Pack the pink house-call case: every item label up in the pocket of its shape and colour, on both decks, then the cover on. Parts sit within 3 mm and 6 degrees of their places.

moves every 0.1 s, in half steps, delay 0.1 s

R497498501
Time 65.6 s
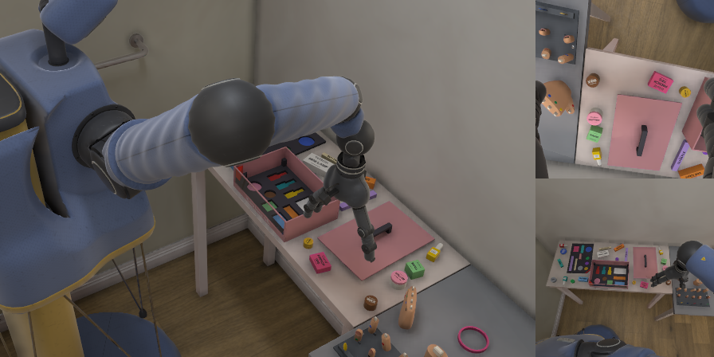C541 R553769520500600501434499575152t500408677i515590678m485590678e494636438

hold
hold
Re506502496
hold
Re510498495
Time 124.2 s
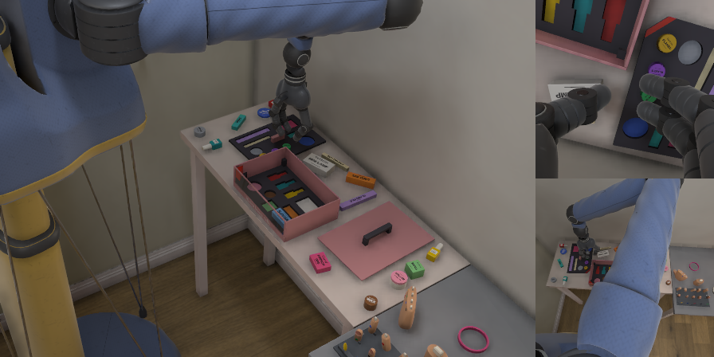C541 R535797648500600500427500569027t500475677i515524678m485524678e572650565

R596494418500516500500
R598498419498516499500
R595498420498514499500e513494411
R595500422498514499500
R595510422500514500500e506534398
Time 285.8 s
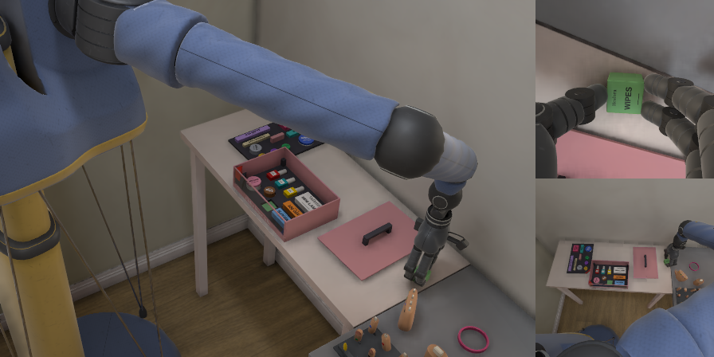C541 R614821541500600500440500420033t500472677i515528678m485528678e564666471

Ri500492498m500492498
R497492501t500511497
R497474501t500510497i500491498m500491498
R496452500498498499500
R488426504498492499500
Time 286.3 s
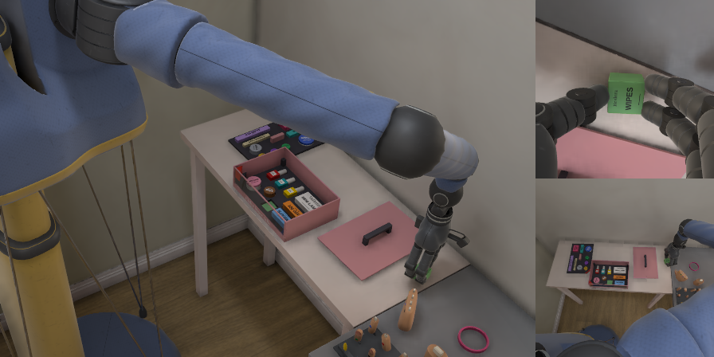C541 R614816541500600500440500420032t500473676i515528678m485528678e564663469

R476408514498484499500
R453406530498478499500
R428420546498474499500e497474490
R409448556497470501500e505484508
R397476565496468500500e514496526
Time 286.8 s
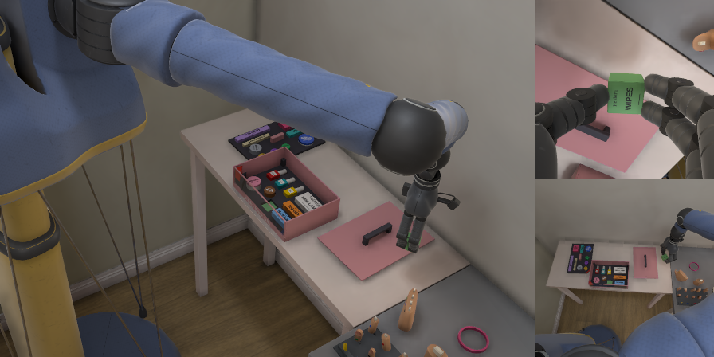C541 R599795550502600499459500409032t500473676i515528678m485528678e562655463

R394492568496466500500e517504534
R393498565496464500500e520506544
R393498565497464501500e521508553
R393498565497462503500e524508558
R391498564495462502500e526510567
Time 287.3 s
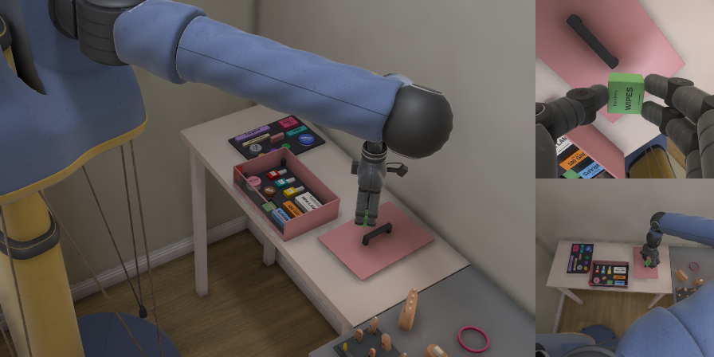C541 R570795568503600496492497400032t500473676i515528678m485528678e567657476

R393498565496462500500e526514575
R394498568497462501500e525512584
R393498565495462502500
R393496565495464502500
R392498567497466501500
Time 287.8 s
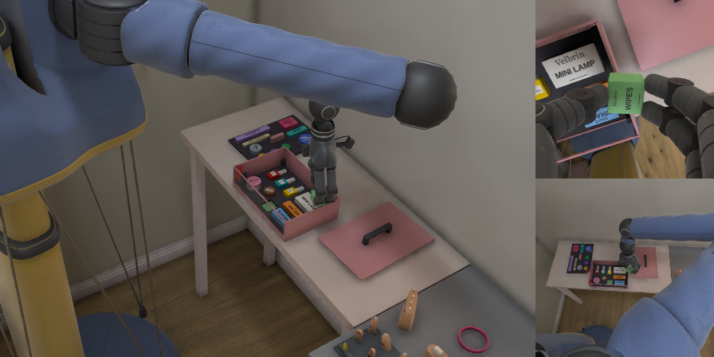C541 R541795586505600493528492404032t500473676i515528678m485528678e574661503

R393506565497468501500e511520621
R399516561496470500500
R412542553495474502500
R432570539497478503500
R463574520499484502500
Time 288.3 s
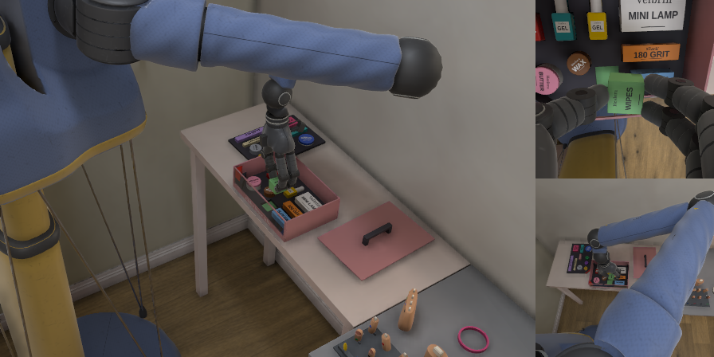C541 R516805601506599491553489416032t500473676i515528678m485528678e575671536

R485564505500490500500
R494546500
R498526499
R498510499
hold
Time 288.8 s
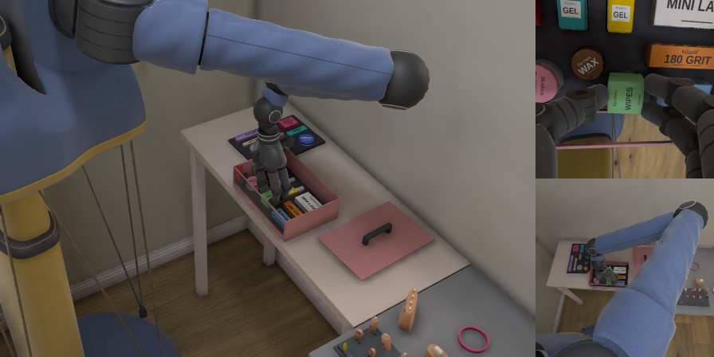C541 R515816602506599491557489418032t500473676i515528678m485528678e573679539

R497498501
hold
hold
R497500501
R497502501500502500500
R497506501
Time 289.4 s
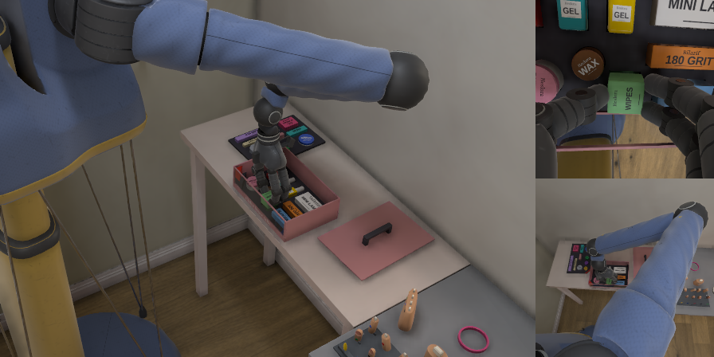C541 R515817602506599491556489418032t500473676i515528678m485528678e573680539

R497508501
R498508499
R498506499
hold
hold
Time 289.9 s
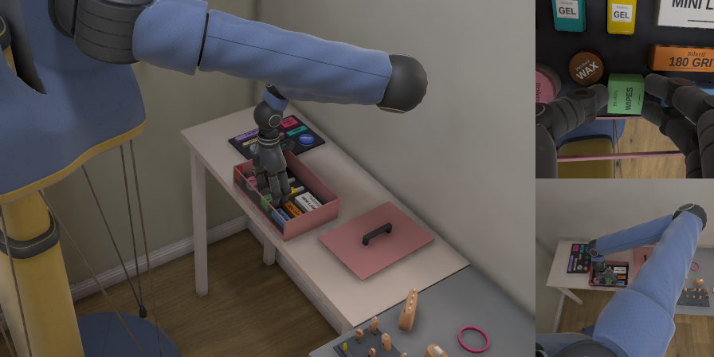C541 R515819602506599491556489418032t500473676i515528678m485528678e572682539

hold
Rt500505499i500495499m500495499
Rt500501500i500499500m500499500
R497498501t500499500i500502500m500502500
Rt500498500i500503500m500503500
Rt500496500i500504500m500504500
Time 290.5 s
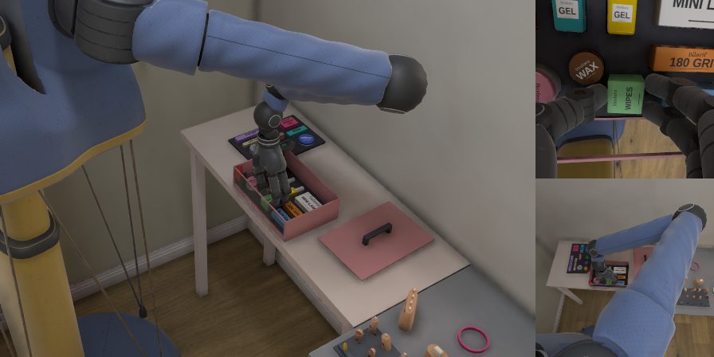C541 R515819602506599491556489418036t500471677i515530679m485530679e572682539

hold
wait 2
Rt500498500
Rt500498499
R497486501e503488497
R497468501e506476496
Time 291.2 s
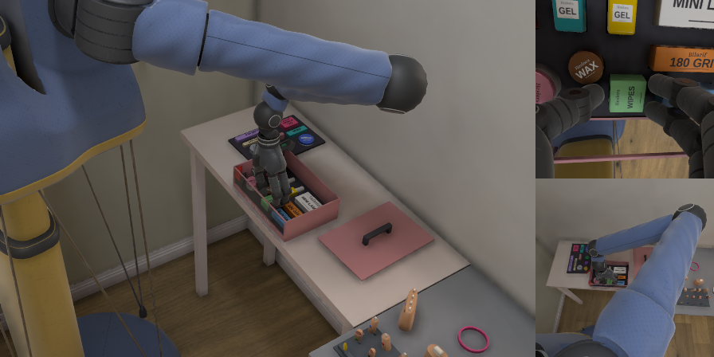C541 R515818602506599491556489418043t500467676i515533679m485533679e573681539

R496454499e507470492
R496450499i500499499m500499499
R497462501
R497482501t500500501
hold
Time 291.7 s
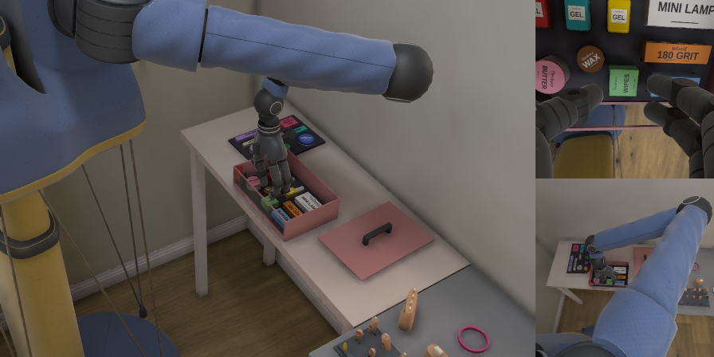C541 R515809602506599491556489418043t500466676i515532678m485531678e574674539

hold
hold
R497476503t500509499i500492500m500492500
R498454512t500502499i500499500m500499500
R501448545502500501500t500505498i500497499m500497499
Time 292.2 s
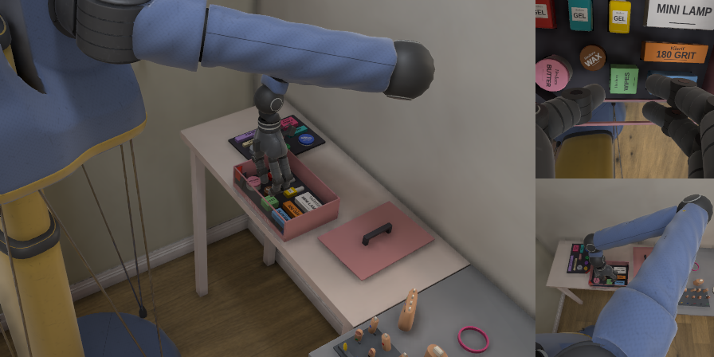C541 R515804603506599491556490418034t500471676i515528678m485528678e574671539

R503454580t500504500i500496500m500496500
R507470609501498503500t500503501i500496501m500496501
R506490622503498503500t500503501i500497501m500497501e488490579
R508496629506498502500t500504500i500495500m500495500e483498581
R508498624506496502500t500503499i500497499m500497499e482504572
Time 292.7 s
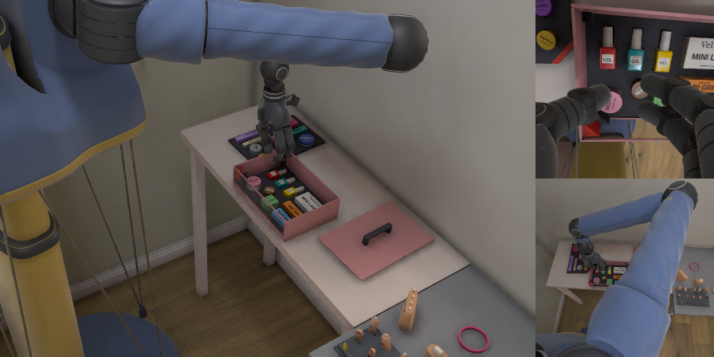C541 R517798633504600494557493418025t500476676i515524678m485524678e572667559

R508498624506496502500t500502500i500497500m500497500
R509498627506498502500t500503499i500498499m500498499
R508500624506498502500t500500501i500499500m500499500
R506508622506498502500t500502499i500498499m500498499
R505536598506498502500t500499501i500501501m500501501
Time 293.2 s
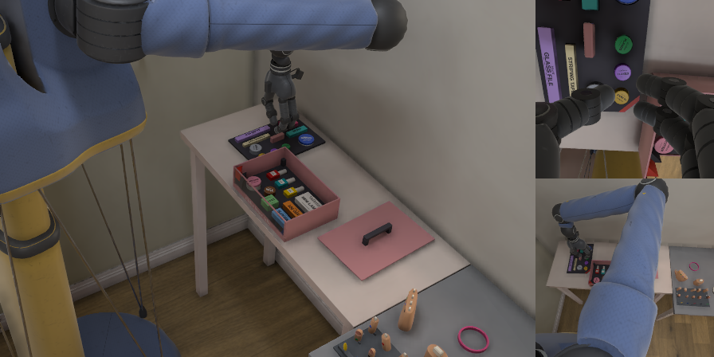C541 R520798665501600497560497420020t500478676i515521678m485521678e566669578

R504560570i500500501m500500501
R501562537504500500500
R498544510
R497524497
hold
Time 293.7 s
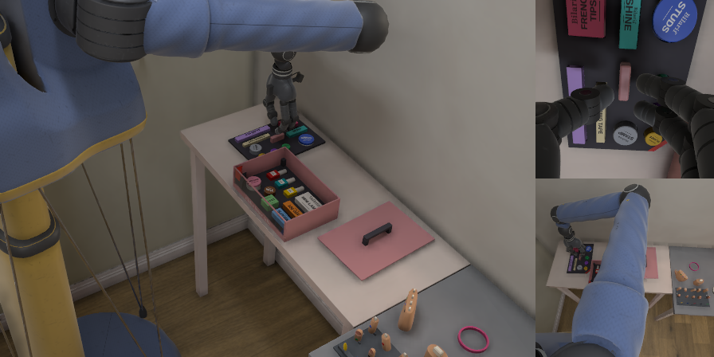C541 R520812678500600499560500420021t500478677i515521678m485521678e559678589

hold
hold
hold
hold
R498500499
hold
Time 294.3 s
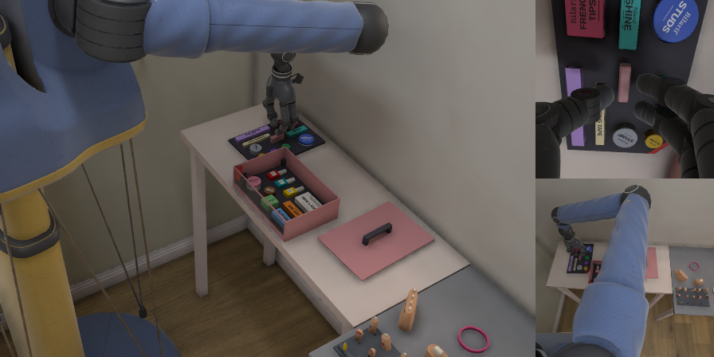C541 R520812678500600500560500420021t500478677i515521678m485520678e559679589

R498498499
hold
hold
R497510501
R497524503
R496530500501500498500
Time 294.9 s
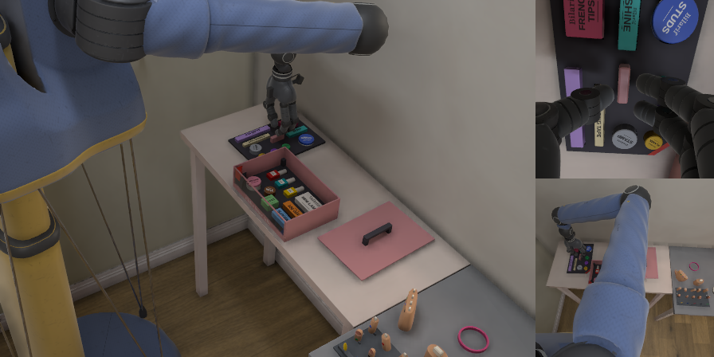C541 R521813678500600500560500420021t500478677i515521678m485520678e559679589

R498528499
R498522499
R497514501
R497506501
hold
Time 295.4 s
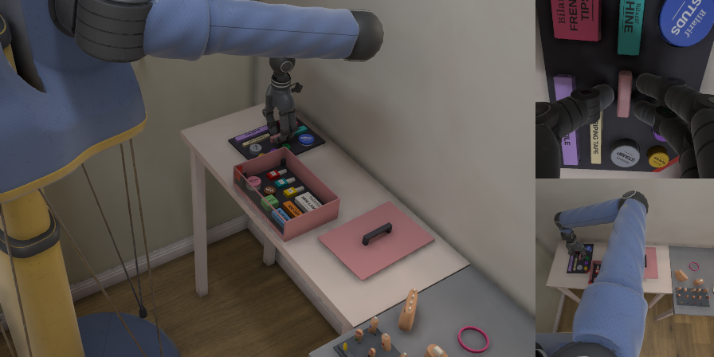C541 R520821678501600500560500420021t500478677i515521678m485520678e557684590

hold
Rt500505500i500495500m500495500
Rt500506500i500494500m500494500
Rt500506500i500494500m500494500
Rt500506500i500494500m500494500
Rt500505498i500496498m500496498
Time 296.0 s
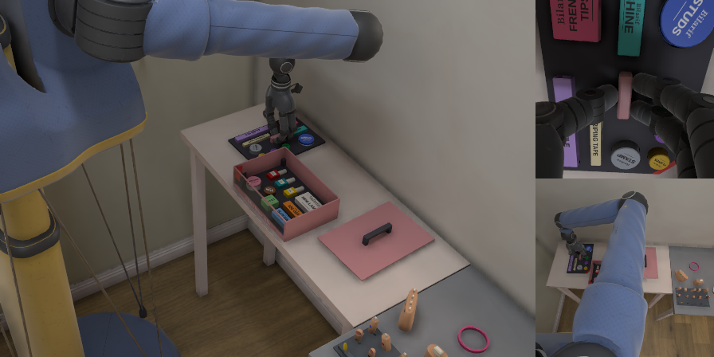C541 R521821678501600500560500420010t500483678i515516679m485515679e557684590

Rt500514493i500489495m500490495
Rt500522489i500483492m500483492
Rt500524488i500482492m500482492
Ri500481492m500481492
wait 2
R496484499
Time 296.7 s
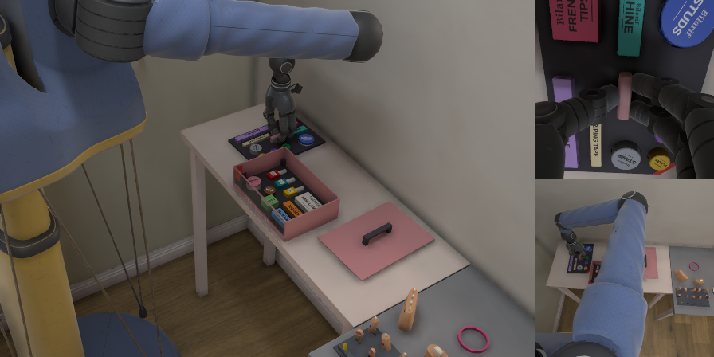C541 R521821678501600500560500420007t500484676i515514678m485514678e557684590

R498470499
R498450499500506500500e510472497
R497432497500512500500e513464494
R500414489500522500500e520460480
R503406475500532500500e525460467
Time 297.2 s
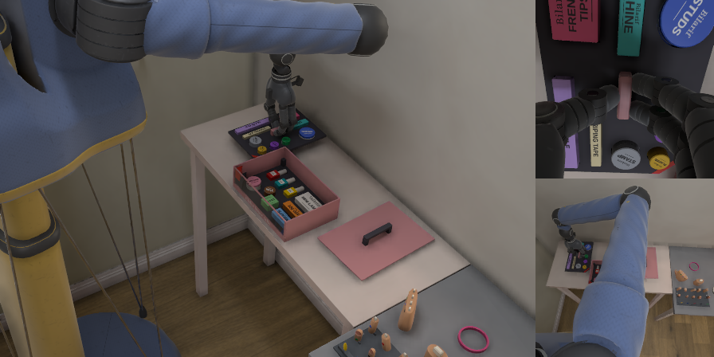C541 R521812678501600501556500417007t500484676i515514678m485514678e559678588

R508412456500540500500e528466453
R512422438499546502500e534462436
R515444425499548502500e532452437
R517462413497552501500e530460430
R515478412497552501500e527484420
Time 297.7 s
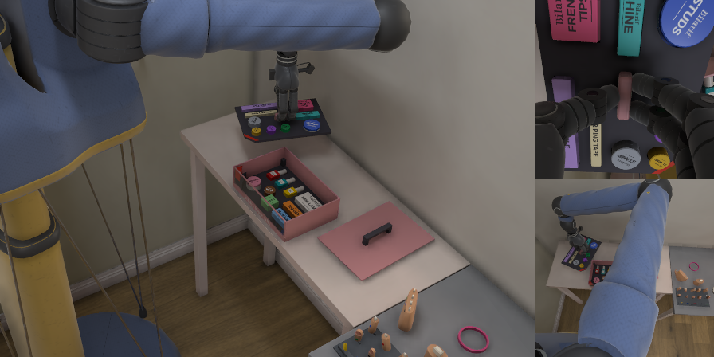C541 R524790661501600501515501401007t500484676i515514678m485514678e570664569

R514490409497552501500e523504415
R516494410500552500500e521504408
R517496413500552500500
R516496410497552501500
R517496408497550501500
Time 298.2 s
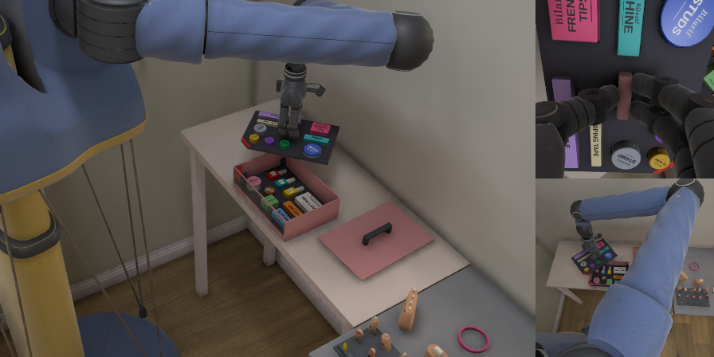C541 R530788636501600501465501406007t500484676i515514678m485514678e575665543

R517496406500550500500
R516498404500550500500
R517504406498544499500e500498400
R515514414498538499500e496500411
R510530438500530500500
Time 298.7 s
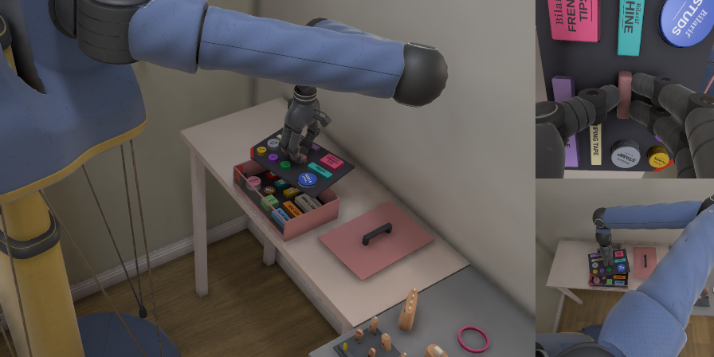C541 R535790610501600500427501431007t500484676i515514678m485514678e575666516

R505542463500520500500
R502538484498512499500
R499524497498506499500
R497508501
R496498499500502500500
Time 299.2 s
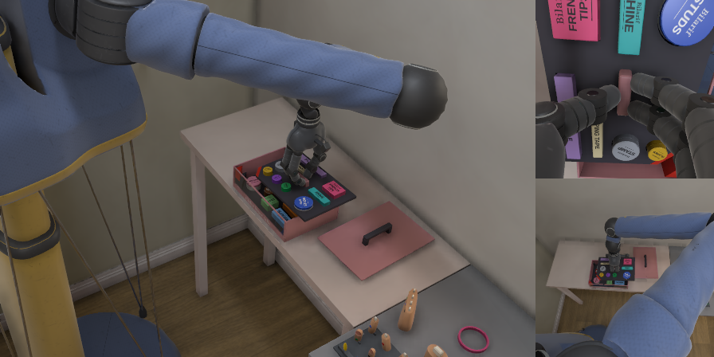C541 R537799603500600500418500443007t500484676i515514678m485514678e574671512

hold
hold
hold
hold
R497496503
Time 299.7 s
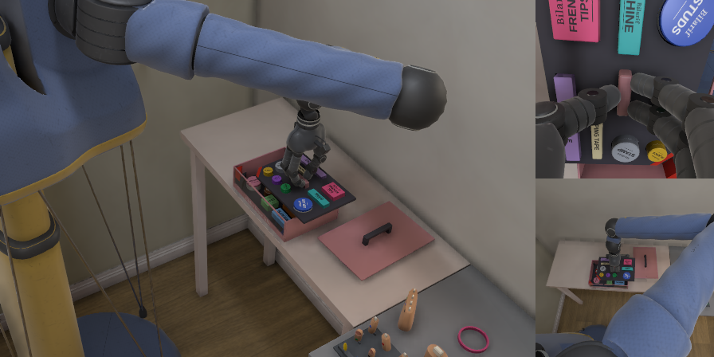C541 R537799603500600500417500444007t500484676i515514678m485514678e574671511

hold
hold
R496494500
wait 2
R485496507
R472496513499500502500
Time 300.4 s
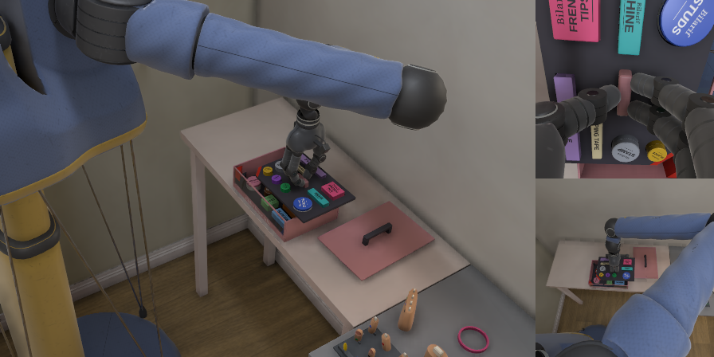C541 R536799603500600500417500444007t500484676i515514678m485514678e574671513

R461494518500500504500
R459494519500500504500
R462494516
R472494513499500502500
R485498507e500502506
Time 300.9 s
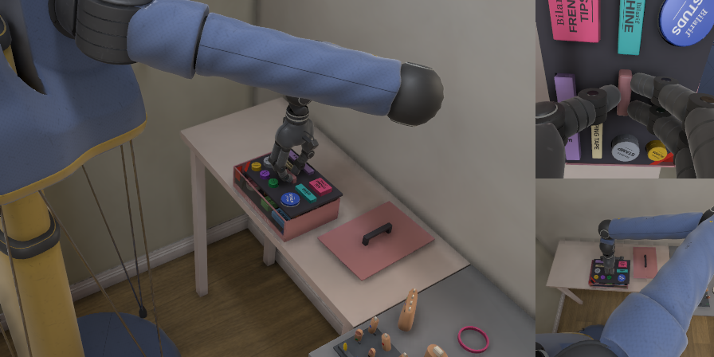C541 R527799608497600500418498443007t500484676i515514678m485514678e574674519

R492502504
R497504501
R497502501
R494498504
R493496506502500501500
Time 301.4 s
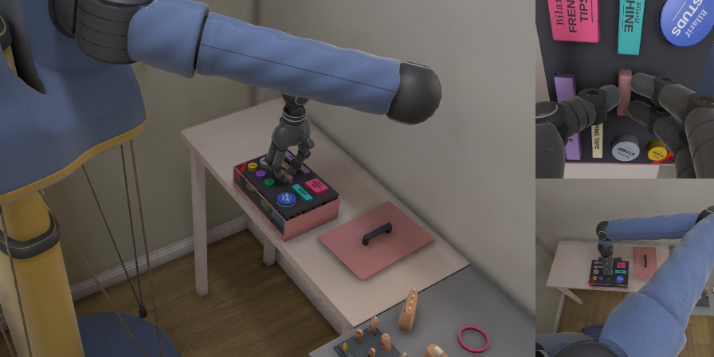C541 R526801609497600500417497444007t500484676i515514678m485514678e574674520

R494498504
R495500502502500501500
R495502502503500503500
R495504502503500503500
R496506500504500501500
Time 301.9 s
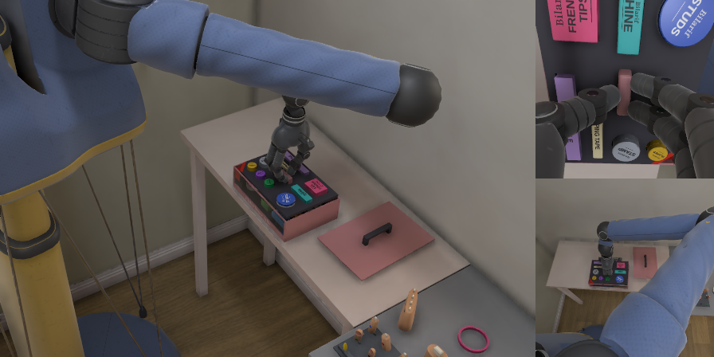C541 R526802609495600501418497443007t500484676i515514678m485514678e574675518

R496506500
R495502502502500501500
R495498502
hold
hold
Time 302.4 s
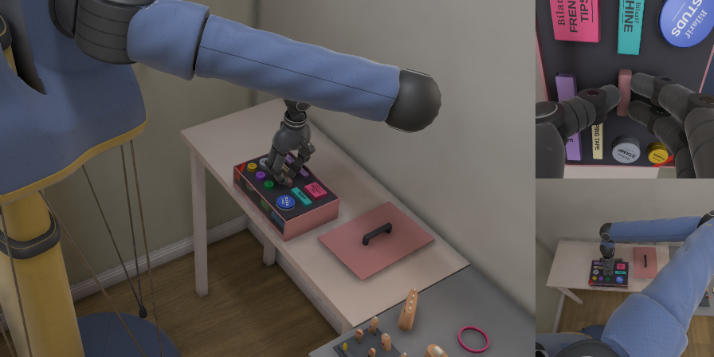C541 R526803609494600503418497443007t500484676i515514678m485514678e574676517

R495508502501500498500
R493520502501502496500e497512503
R493522502503502497500e496512500
R492522504504500495500
R492518504
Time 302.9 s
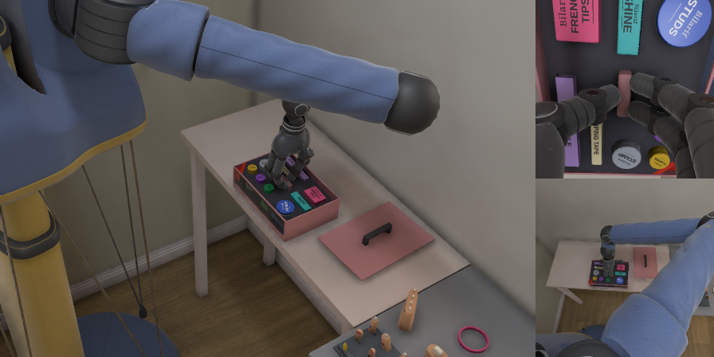C541 R526808608496600505417499444007t500484676i515514678m485514677e573678516

R492514504
hold
R495502502
hold
hold
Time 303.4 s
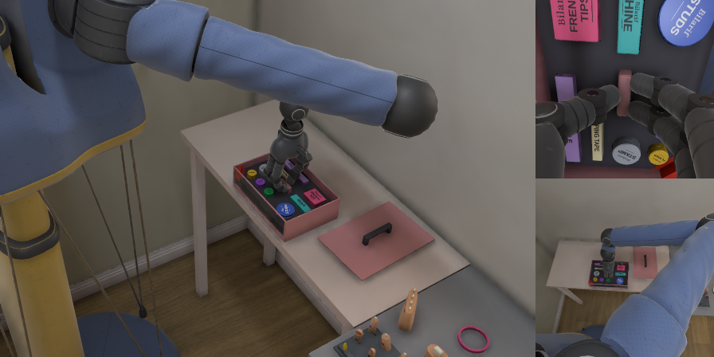C541 R526810609498600505417501444007t500484676i515514678m485514678e573679517

R497500501
R498498499
R498498499499502497500
hold
R498496499
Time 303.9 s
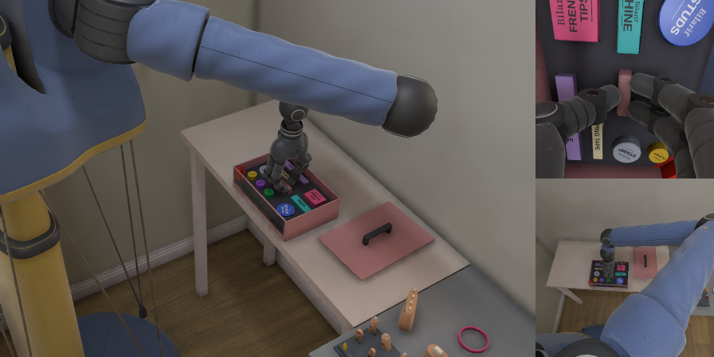C541 R526810609498600504417501444007t500484676i515514678m485514678e573680517

hold
R498498499
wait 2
Rt500512495i500490496m500491497
Rt500501500i500499500m500499500
Rt500499500i500501500m500501500
R498500499t500498500i500503500m500503500
Rt500497499i500503499m500503499
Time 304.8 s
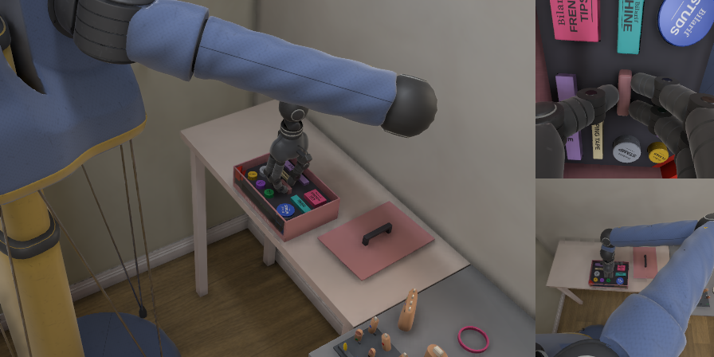C541 R526810608498600505417501444012t500482677i515516678m485516678e573680517

Rt500495500i500505500m500505500
hold
Rt500498500i500503500
hold
hold
R497490501
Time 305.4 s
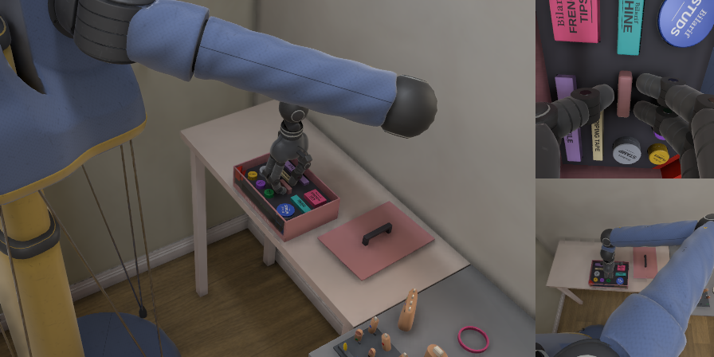C541 R526811608499600505417501444021t500478676i515521678m485521678e573680517

R497476501
R497466501
R496464500
R496472499
R496486499
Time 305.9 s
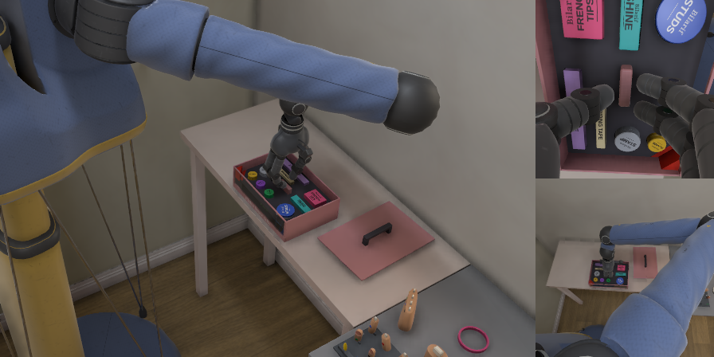C541 R526804608499600505417502444021t500478676i515521678m485521678e574676516

R497494501
hold
hold
R498480499498504499500t500498500i500502500m500502500
R503460497498508499500e505474491
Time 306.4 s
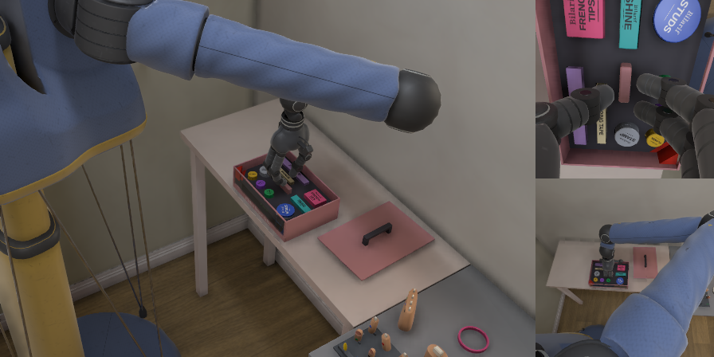C541 R526803608499600504417501445021t500478676i515521678m485521678e574675516

R524446486500520500500t500498500m500502500e504460467
R549444471499532502500e499462440
R573464459497544501500e494476423
R591486450497554501500e490482417
R595498445497560501500e487486421
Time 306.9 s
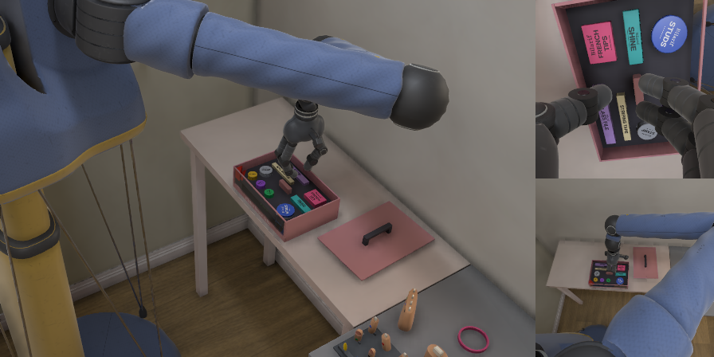C541 R537792603499600504406500466025t500475676i515523678m485523678e574668505

R594498447497562501500e486486429
R594496447496564500500
R593496449496566499500
R593498449498566499500
R594500447499564497500
